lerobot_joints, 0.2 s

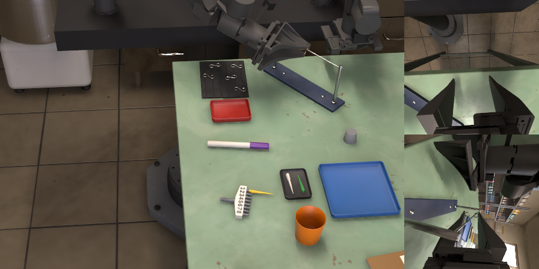R joints 45 33 108 -33 76 90, 411 170 108, 48 83 -30, 22 22 95, 29. L joints 0 10 116 56 91 3, 308 299 31, -4 2 -100, -5 100 3, 75. Camera 1648 -173 1043, -72 6 -69, 8 100 1
{"right_j1.pos": 44.9, "right_j2.pos": 32.9, "right_j3.pos": 108.4, "right_j4.pos": -33.4, "right_j5.pos": 75.7, "right_j6.pos": 90.1, "right_grip.pos": 39, "left_j1.pos": 0.4, "left_j2.pos": 10.5, "left_j3.pos": 115.6, "left_j4.pos": 56.1, "left_j5.pos": 91.3, "left_j6.pos": 3.5, "left_grip.pos": 100}

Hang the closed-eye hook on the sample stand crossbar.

{"right_j1.pos": 45.0, "right_j2.pos": 33.2, "right_j3.pos": 108.9, "right_j4.pos": -34.0, "right_j5.pos": 75.7, "right_j6.pos": 90.1, "right_grip.pos": 37, "left_j1.pos": 0.4, "left_j2.pos": 10.5, "left_j3.pos": 115.6, "left_j4.pos": 56.1, "left_j5.pos": 91.3, "left_j6.pos": 3.5, "left_grip.pos": 100}
